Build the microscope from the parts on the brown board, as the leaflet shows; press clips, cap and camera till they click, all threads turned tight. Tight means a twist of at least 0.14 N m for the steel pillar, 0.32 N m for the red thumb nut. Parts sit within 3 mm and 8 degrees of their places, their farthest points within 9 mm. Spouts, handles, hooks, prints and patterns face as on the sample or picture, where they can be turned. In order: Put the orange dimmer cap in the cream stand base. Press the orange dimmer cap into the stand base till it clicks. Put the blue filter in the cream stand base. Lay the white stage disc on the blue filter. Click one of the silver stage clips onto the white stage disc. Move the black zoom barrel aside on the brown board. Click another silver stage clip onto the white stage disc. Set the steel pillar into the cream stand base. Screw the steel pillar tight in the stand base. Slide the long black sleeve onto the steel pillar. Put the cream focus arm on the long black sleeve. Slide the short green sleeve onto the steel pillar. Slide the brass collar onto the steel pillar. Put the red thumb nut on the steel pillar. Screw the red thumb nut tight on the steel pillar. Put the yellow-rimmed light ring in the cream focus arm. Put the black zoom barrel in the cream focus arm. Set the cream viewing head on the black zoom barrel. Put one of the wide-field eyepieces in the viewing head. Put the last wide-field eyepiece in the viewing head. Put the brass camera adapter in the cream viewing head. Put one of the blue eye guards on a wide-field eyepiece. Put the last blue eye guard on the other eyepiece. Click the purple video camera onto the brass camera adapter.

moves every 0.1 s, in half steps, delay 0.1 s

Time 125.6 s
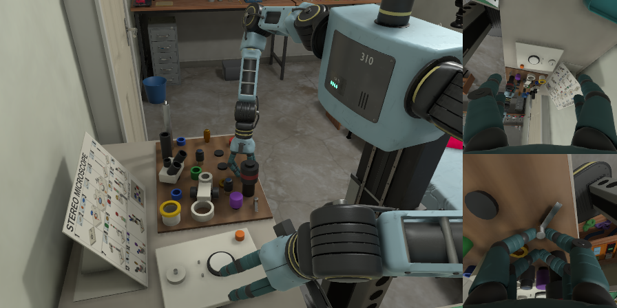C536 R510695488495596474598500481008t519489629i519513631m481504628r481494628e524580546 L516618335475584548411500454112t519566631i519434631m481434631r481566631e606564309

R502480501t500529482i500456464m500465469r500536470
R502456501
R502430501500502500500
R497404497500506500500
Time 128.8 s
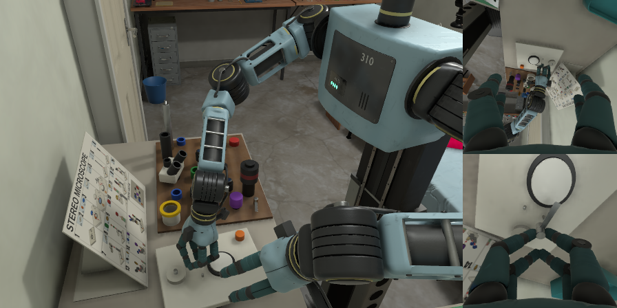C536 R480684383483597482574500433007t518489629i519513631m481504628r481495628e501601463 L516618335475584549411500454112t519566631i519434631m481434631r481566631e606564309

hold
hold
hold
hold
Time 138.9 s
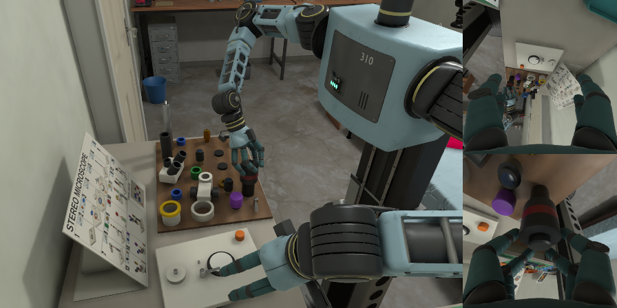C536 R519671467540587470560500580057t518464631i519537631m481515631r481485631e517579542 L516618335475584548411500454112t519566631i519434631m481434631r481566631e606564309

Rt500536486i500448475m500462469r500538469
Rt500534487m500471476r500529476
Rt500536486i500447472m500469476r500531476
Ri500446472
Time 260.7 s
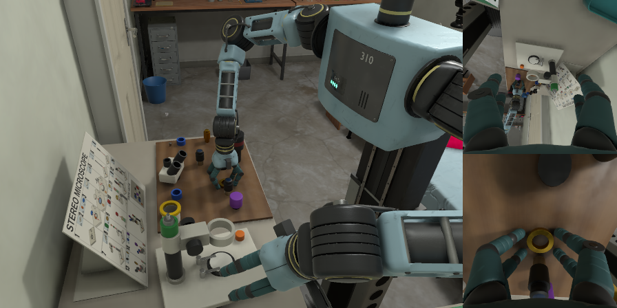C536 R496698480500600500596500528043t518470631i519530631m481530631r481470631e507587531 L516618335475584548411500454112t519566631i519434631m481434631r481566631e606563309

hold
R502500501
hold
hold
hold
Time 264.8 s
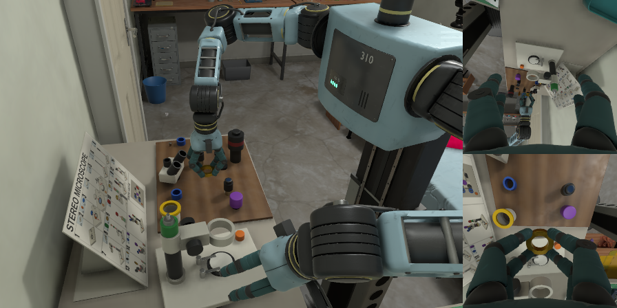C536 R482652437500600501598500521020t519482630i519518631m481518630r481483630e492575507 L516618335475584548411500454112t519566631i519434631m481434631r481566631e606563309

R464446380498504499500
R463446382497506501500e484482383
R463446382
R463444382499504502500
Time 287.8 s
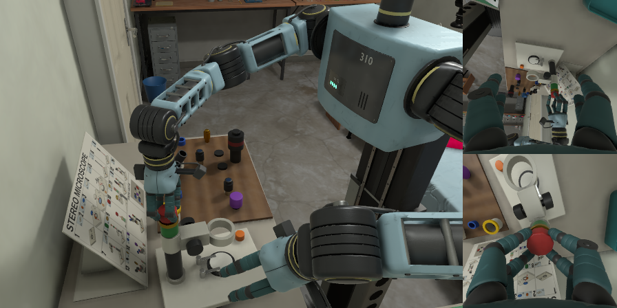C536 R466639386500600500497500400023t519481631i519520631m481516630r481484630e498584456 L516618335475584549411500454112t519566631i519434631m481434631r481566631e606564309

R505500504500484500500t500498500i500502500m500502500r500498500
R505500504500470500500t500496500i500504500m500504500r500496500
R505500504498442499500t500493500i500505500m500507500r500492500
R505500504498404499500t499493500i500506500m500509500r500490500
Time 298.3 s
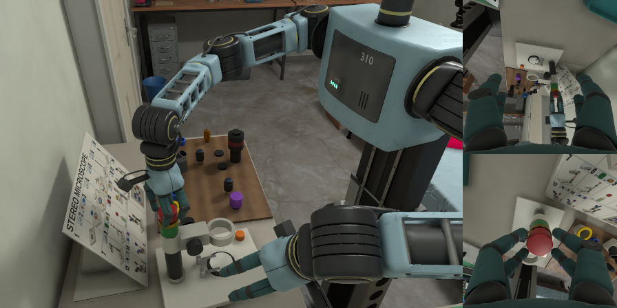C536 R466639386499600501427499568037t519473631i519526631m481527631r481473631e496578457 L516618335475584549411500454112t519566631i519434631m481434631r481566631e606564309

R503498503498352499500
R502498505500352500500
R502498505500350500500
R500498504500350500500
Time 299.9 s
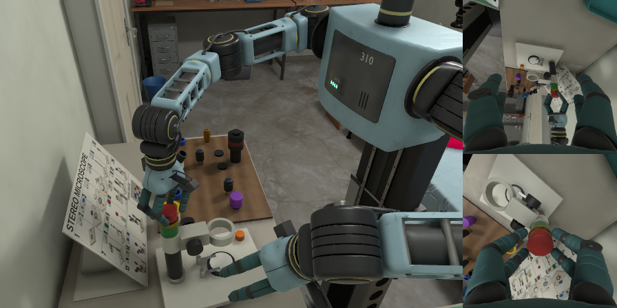C536 R466639386500600500442500418031t519477631i519524631m481524631r481476631e496577457 L516618335475584549411500454112t519566631i519434631m481434631r481566631e606564309

R500500504500508500500t500506500i500496500m500496500r500505500
R500500504500508500500t500506500i500496500m500496500r500505500e504510495
R502500505500516500500t500501500i500496500m500499500r500505500
R503498503498556499500t500502499i500499500r500501500
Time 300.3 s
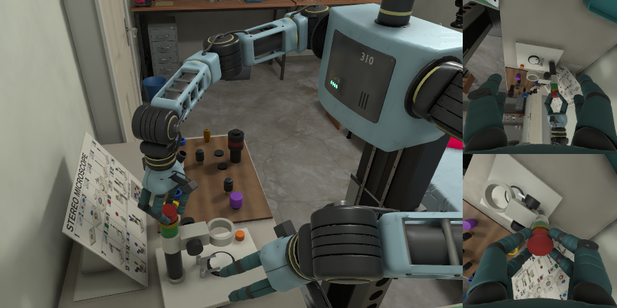C536 R466639386500600500438500422024t519481632i519521631m481522631r481480631e496578457 L516618335475584549411500454112t519566631i519434631m481434631r481566631e606564309

R500500504498602499500t500508497i500491497m500490497r500509497
R501500503500634500500t500514495i500482493m500480493r500518493
R500498504500648500500t500517493i500475489m500475489r500524489
R502498505500652500500t500516493i500476489m500476490r500524489
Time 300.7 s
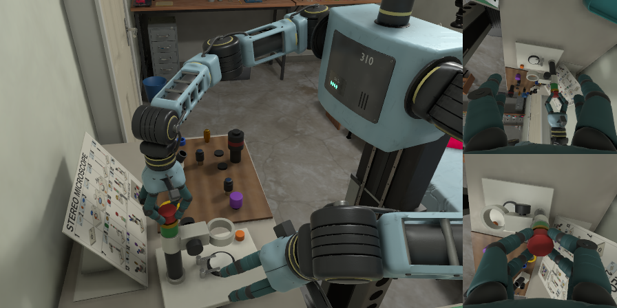C536 R466640386500600500403500477019t519484630i519518630m481519630r481483630e496579457 L516618335475584549411500454112t519566631i519434631m481434631r481566631e606564309

R502496505500654500500
R502496505500654500500
R502496505499654502500m500478491
R502496505499654502500t499515494
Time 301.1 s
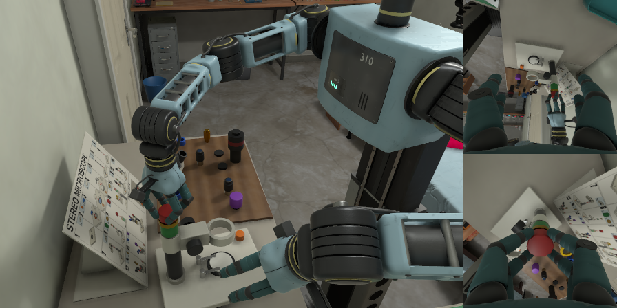C536 R466640386500600500421500561018t519484630i519518630m481518630r481483630e496579457 L516618335475584549411500454112t519566631i519434631m481434631r481566631e606564309

R502496505499654502500
R502496505500654500500
R502496505500652500500
R504496506500652500500
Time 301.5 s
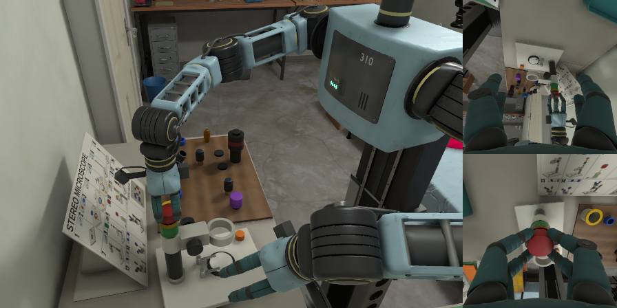C536 R466640386500600500499500600018t519484630i519518630m481518630r481483630e496580457 L516618335475584549411500454112t519566631i519434631m481434631r481566631e606564309

R504496506500652500500
R504496506500654500500
R504496506500654500500e506512496
R504496506500654500500
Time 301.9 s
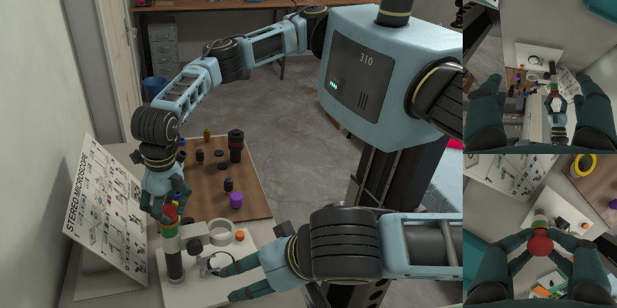C536 R466640386500600500577500564018t519484630i519518630m481518630r481483630e497581457 L516618335475584549411500454112t519566631i519434631m481434631r481566631e606564309

R505496504502654501500
R505496504502654501500
R505496504502654501500
R505496504500652500500
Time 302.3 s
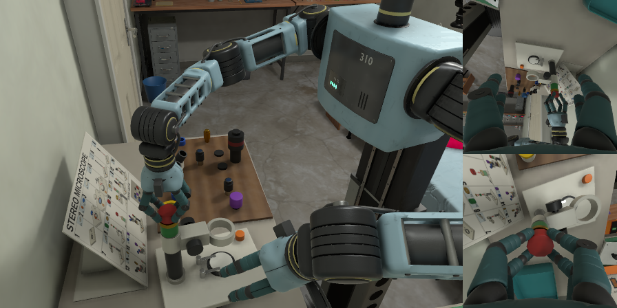C536 R466640386500600500598500480018t519484630i519518630m481518630r481483630e497583457 L516618335475584549411500454112t519566631i519434631m481434631r481566631e606564309

R505496504500652500500
R505496504500652500500
R505496504500650500500
R503496503500632500500
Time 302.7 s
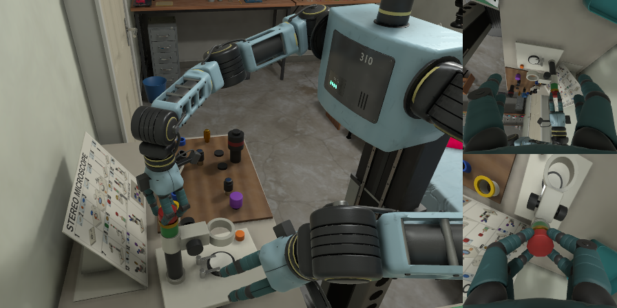C536 R466640386500600500546500411018t519484630i519518630m481518630r481483630e497584457 L516618335475584549411500454112t519566631i519434631m481434631r481566631e606564309

R503496503500606500500
R503496503500566500500
R503496503500534500500
Rt499512495i500481492m500482492r500520491
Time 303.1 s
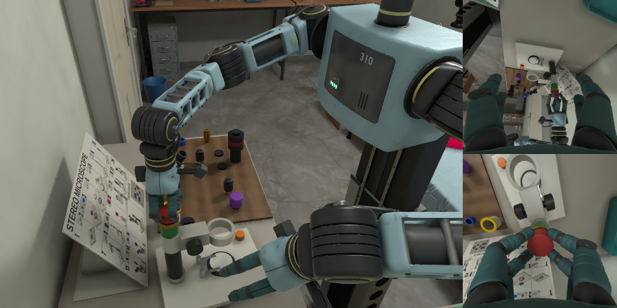C536 R466640386500600500500500400018t519484630i519518630m481518630r481483630e498584457 L516618335475584549411500454112t519566631i519434631m481434631r481566631e606564309

Rt499509497i501484494m501485495r501516493
hold
hold
R503496503500496500500t500505498i500492497m500492497r500509497
R503496503500490500500t500501500i500499500m500499500r500501500
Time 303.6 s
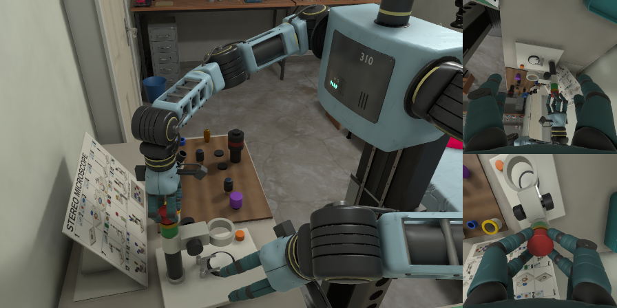C536 R466640386500600500499500400019t519484630i519518630m481519630r481483630e498584457 L516618335475584549411500454112t519566631i519434631m481434631r481566631e606564309

R503496503500476500500t500498500i500502500m500502500r500498500
R503496503500460500500t500496500i500504500m500504500r500496500
R503498503500424500500t500492500i500507500m500507500r500493500
R503498503500390500500t500491500i500508500m500508500r500493500
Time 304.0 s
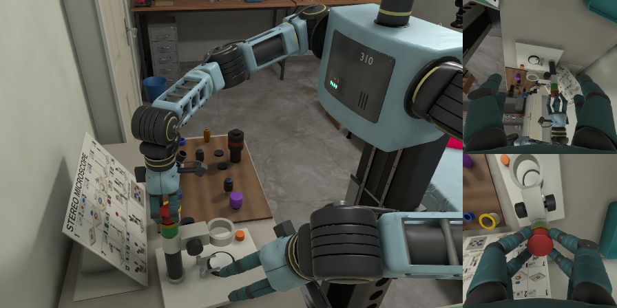C536 R466640386500600500521500402028t519479631i519522630m481522631r481478631e498584456 L516618335475584549411500454112t519566631i519434631m481434631r481566631e606564309

R502498505500364500500t499492500i500505500m500507500r500494500
R502498505500354500500t500498500i500501500m500502500r500497500
R500500504500350500500m500499500r500499500
R501498503500350500500
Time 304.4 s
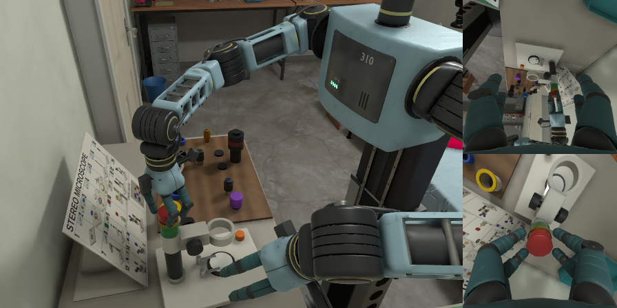C536 R466640386500600500585500448038t519473631i519527631m481528631r481473631e497582457 L516618335475584549411500454112t519566631i519434631m481434631r481566631e606564309

R501498503500350500500t500501500
R503498503500350500500
R502498505500350500500
R502498505500350500500
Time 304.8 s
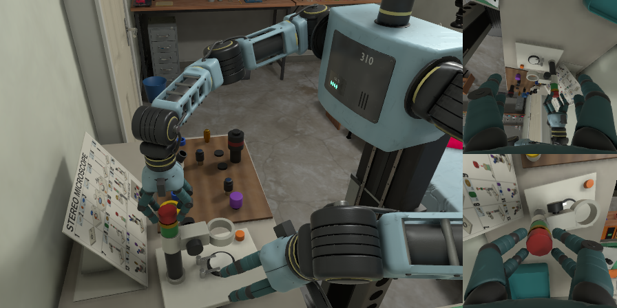C536 R466640386500600500595500532037t519474631i519526631m481527631r481473631e497581457 L516618335475584549411500454112t519566631i519434631m481434631r481566631e606564309

R500498504498352499500
R501500503498352499500
R501500503500350500500
R503498503500350500500
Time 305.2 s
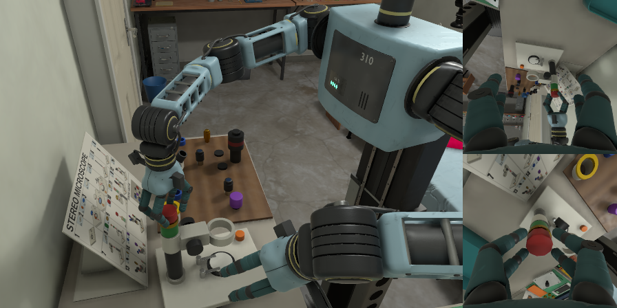C536 R466640386500600500536500593037t519474631i519526631m481527631r481473631e497580457 L516618335475584549411500454112t519566631i519434631m481434631r481566631e606564309

R503498503500350500500
R503498503500350500500
R500498504500350500500
R500498504498350499500
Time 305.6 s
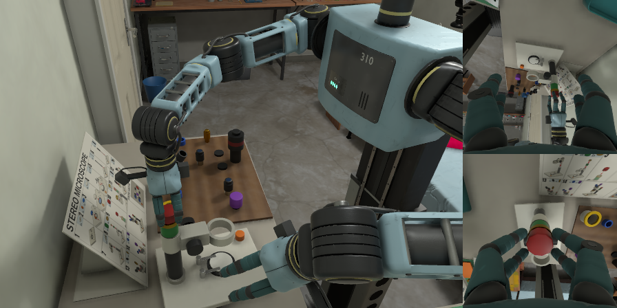C536 R466640386500600501452499588037t519474631i519526631m481527631r481473631e496579457 L516618335475584549411500454112t519566631i519434631m481434631r481566631e606564309

R500498504498352499500
R503498503498352499500
R503498503500350500500
R503500503500350500500
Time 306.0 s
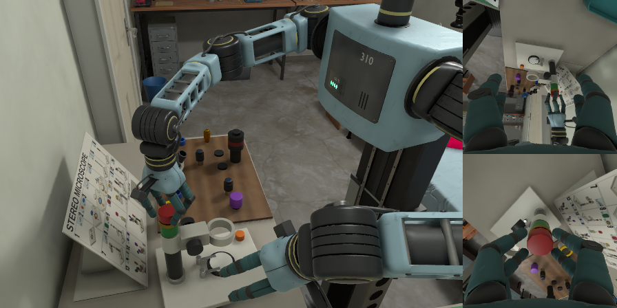C536 R466639386500600500402500520037t519474631i519526631m481527631r481473631e496578457 L516618335475584549411500454112t519566631i519434631m481434631r481566631e606564309

R500500504500350500500
R500498504500354500500
R500498504500368500500
R503498503500388500500
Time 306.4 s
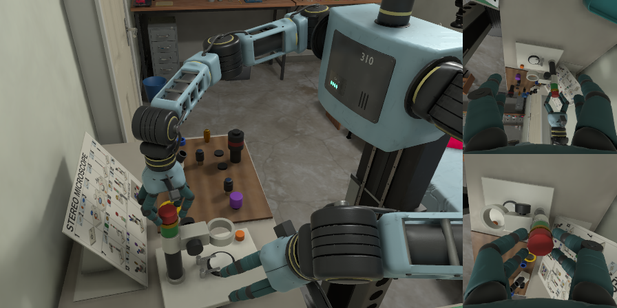C536 R466640386500600500420500440037t519474631i519526631m481527631r481473631e496577457 L516618335475584549411500454112t519566631i519434631m481434631r481566631e606564309

R503498503500428500500
R503498503500462500500
hold
hold
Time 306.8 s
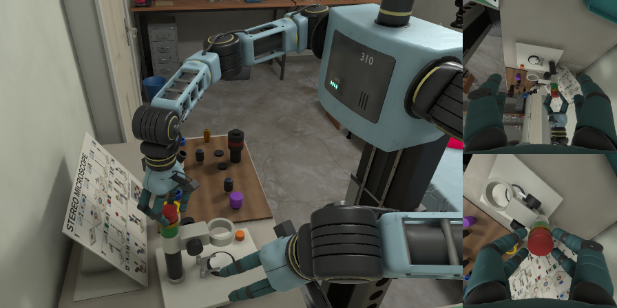C536 R466639386500600500444500417037t519474631i519526631m481527631r481473631e496577457 L516618335475584549411500454112t519566631i519434631m481434631r481566631e606564309

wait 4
R501500503
R500502504
hold
hold
hold
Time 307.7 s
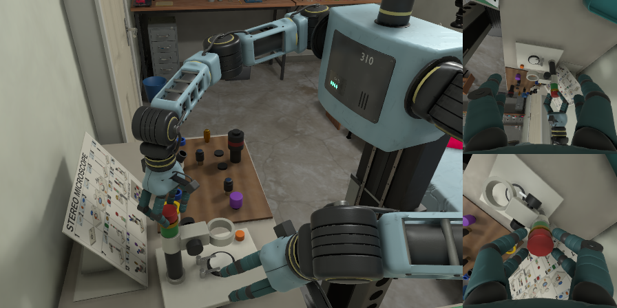C536 R466640386500600500444500417037t519474631i519526631m481527631r481473631e496577457 L516618335475584549411500454112t519566631i519434631m481434631r481566631e606564309

R503498503500504500500t500504500i500496500m500496500r500505500
R503498503500506500500
R501498503498508499500t500504500m500496500r500505500
R501498503498508499500t500504500i500496500m500496500r500505500
R501498503500510500500t500504500i500496500m500496500r500505500
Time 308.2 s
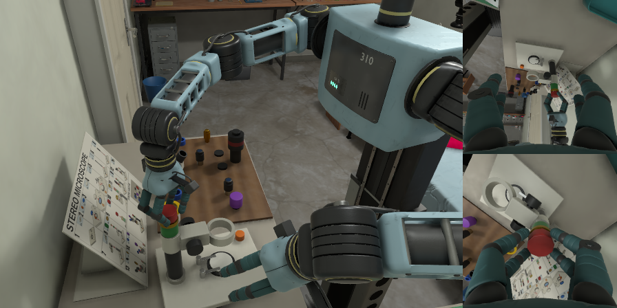C536 R466640386500600500441500419029t519478631i519523631m481523631r481478631e496577457 L516618335475584549411500454112t519566631i519434631m481434631r481566631e606564309

R503498503500518500500t500504500m500496500r500505500
R502498505500556500500t500505500i500499500m500496500r500505500e503510497
R502498505499600502500t500503499i500496499m500495499r500505499
R500500504499634502500t500509497i500485495m500485495r500514495
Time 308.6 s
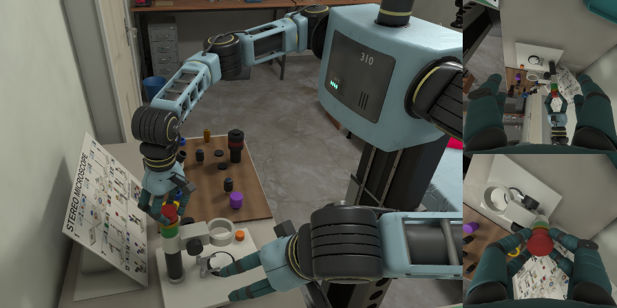C536 R466640386500600500427500432023t519481631i519521631m481521631r481482631e496578457 L516618335475584549411500454112t519566631i519434631m481434631r481566631e606564309

R501500503499648502500t500514494i500476490m500476490r500523489
R501498503500652500500t500515493i500475489m500476489r500524488
R503498503500654500500i500477490m500478490
R502496505499654502500
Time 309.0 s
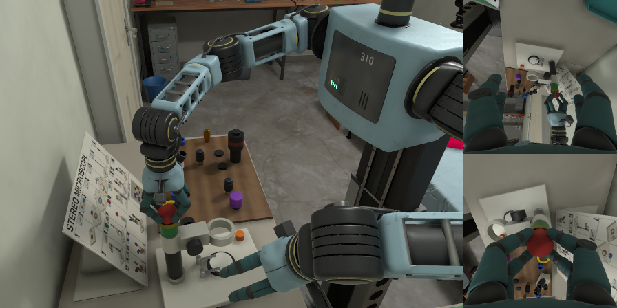C536 R466640386500600500400500510018t519484630i519518630m481517630r481484630e496579457 L516618335475584549411500454112t519566631i519434631m481434631r481566631e606564309

R502496505499654502500t499513495
R502496505499654502500
R502496505499654502500
R502496505499652502500
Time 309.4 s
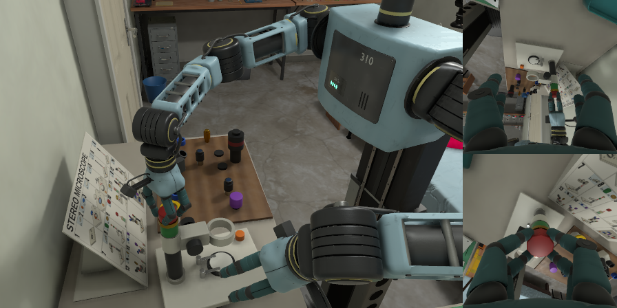C536 R466640386500600501446499584018t519484630i519518630m481517630r481484630e496580457 L516618335475584549411500454112t519566631i519434631m481434631r481566631e606564309

R502496505499652502500
R502496505500652500500
R502496505500654500500
R502496505500654500500
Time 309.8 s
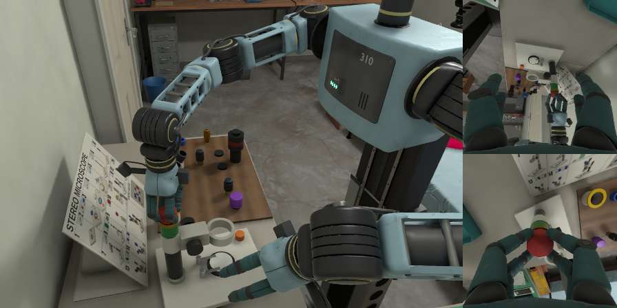C536 R466640386500600501531499595018t519484630i519518630m481517630r481484630e497581457 L516618335475584549411500454112t519566631i519434631m481434631r481566631e606564309

R502496505499654502500
R502496505500654500500
R502496505500654500500e507512494
R502496505500654500500
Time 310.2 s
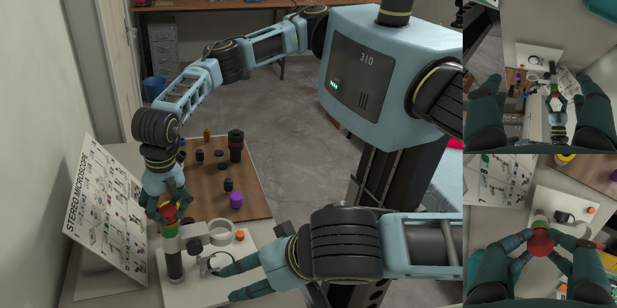C536 R466640386500600500594500535018t519484630i519518630m481517630r481484630e497582457 L516618335475584549411500454112t519566631i519434631m481434631r481566631e606564309

R504496506500654500500
R504496506500652500500
R504496506500652500500
R504496506500654500500
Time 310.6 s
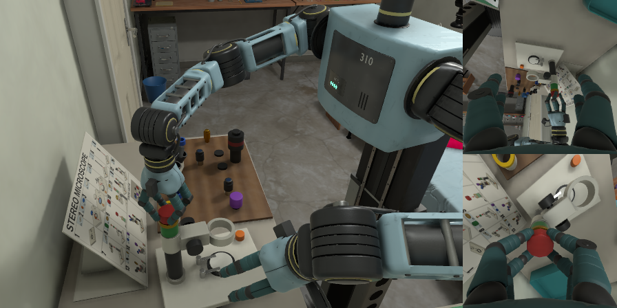C536 R466640386500600500586500449018t519484630i519518630m481517630r481484630e497584457 L516618335475584549411500454112t519566631i519434631m481434631r481566631e606564309

R504496506500650500500
R503496503500634500500
R503496503500608500500
R503496503500570500500
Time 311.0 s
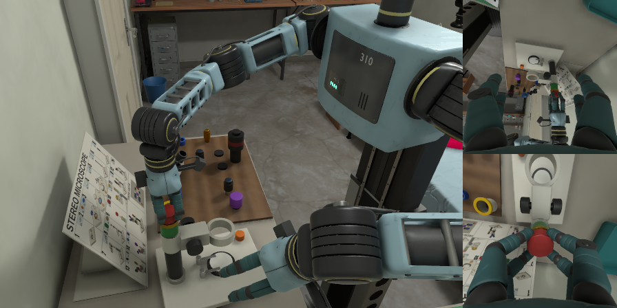C536 R466640386500600500520500402018t519484630i519518630m481517630r481484630e498585457 L516618335475584549411500454112t519566631i519434631m481434631r481566631e606564309

hold
hold
hold
hold
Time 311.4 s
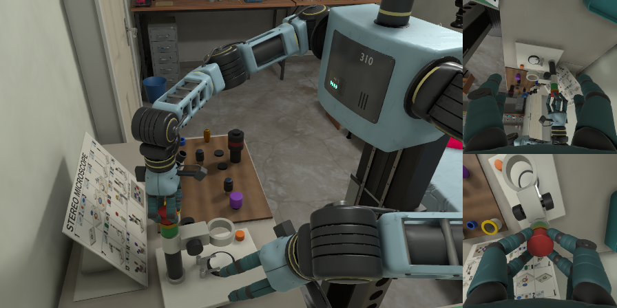C536 R466640386500600500498500400018t519484630i519518630m481517630r481484630e498585457 L516618335475584549411500454112t519566631i519434631m481434631r481566631e606564309

hold
hold
hold
R505494504
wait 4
R503494503500496500500t500506498i500488496m500489496r500512496
R503494503500490500500t500499500i500499500m500499500r500501500
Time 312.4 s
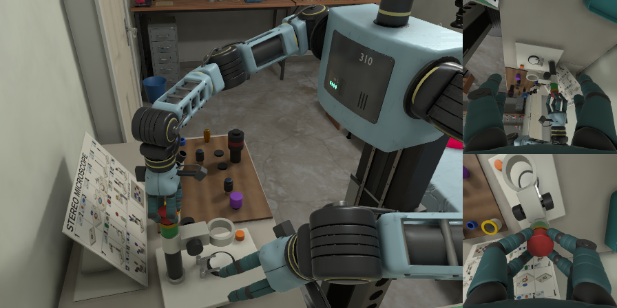C536 R466640386500600500498500400018t519484630i519518630m481517630r481484630e498585457 L516618335475584549411500454112t519566631i519434631m481434631r481566631e606564309

R503494503500478500500t500498500i500502500m500502500r500498500
R503494503500460500500t500496500i500504500m500504500r500496500
R503496503500424500500t500494500i500506500m500507500r500493500
R503496503500390500500t499493500i500508500m500508500r500492499
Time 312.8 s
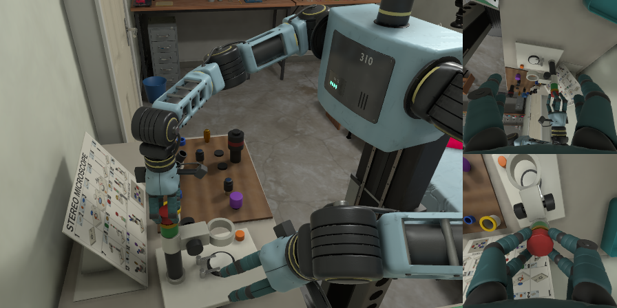C536 R466640386500600500514500401025t519480630i519521631m481520631r481480631e498584456 L516618335475584549411500454112t519566631i519434631m481434631r481566631e606564309

R504498506500364500500t499493500i500505500m500508500r500493499
R502500505500354500500t500497501i500502500m500503500r500497500
R500500504500352500500
R501498503500352500500
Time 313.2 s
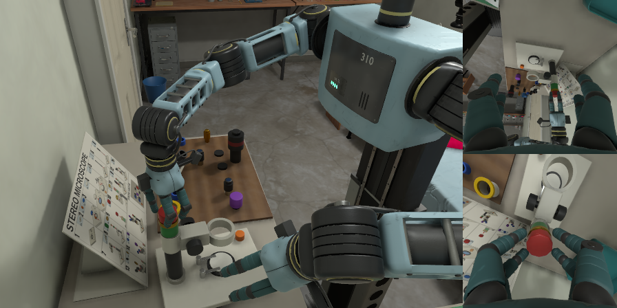C536 R467640386500600500579500438038t519473631i519527631m481528631r481473630e497583457 L516618335475584549411500454112t519566631i519434631m481434631r481566631e606564309

R501498503500350500500t500501500m500499500
R503498503500350500500
R502498505500350500500
R502498505500350500500
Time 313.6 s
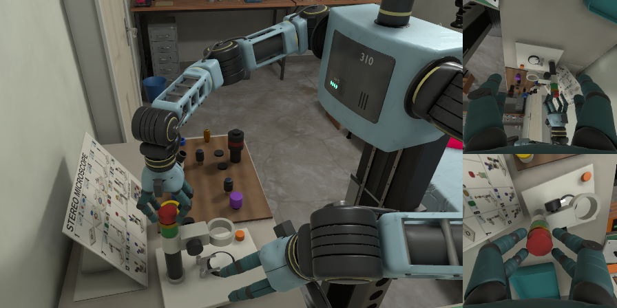C536 R466640386500600500598500520037t519474631i519527631m481527631r481473631e497581457 L516618335475584549411500454112t519566631i519434631m481434631r481566631e606564309

R500498504500350500500
R501498503500350500500
R503498503500350500500
R503498503498350499500
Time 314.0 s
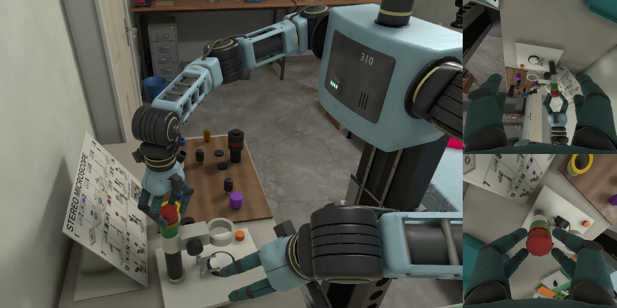C536 R466640386500600501547500588037t519474631i519527631m481527631r481473631e497580457 L516618335475584549411500454112t519566631i519434631m481434631r481566631e606564309

R502498505498352499500
R500498504498352499500
R500498504500350500500
R501498503499350502500
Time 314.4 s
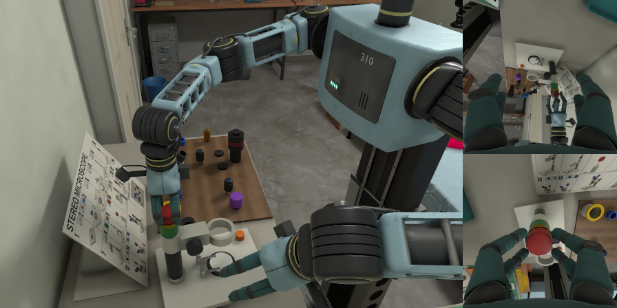C536 R466640386500600500463500593037t519474631i519527631m481527631r481473631e496579457 L516618335475584549411500454112t519566631i519434631m481434631r481566631e606564309

R503500503500350500500
R503500503498350499500
R502498505500350500500
R500498504500350500500
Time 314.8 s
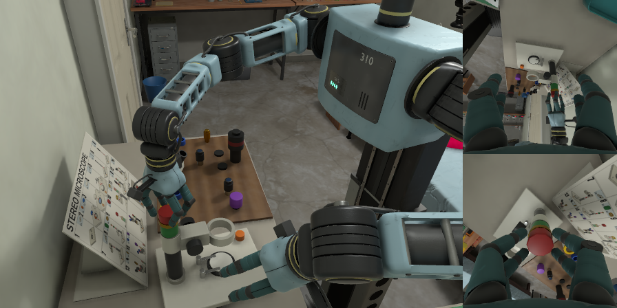C536 R466640386500600500405500531037t519474631i519527631m481527631r481473631e496578457 L516618335475584549411500454112t519566631i519434631m481434631r481566631e606564309

R500498504500352500500
R501498503500354500500
R501498503498368499500
R503498503500388500500
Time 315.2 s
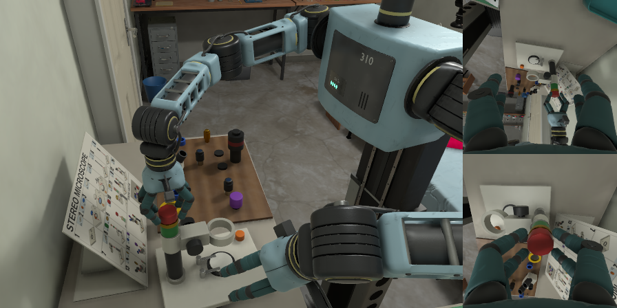C536 R466640386500600500414500448037t519474631i519527631m481527631r481473631e496578457 L516618335475584549411500454112t519566631i519434631m481434631r481566631e606564309

R503498503500426500500
hold
hold
hold
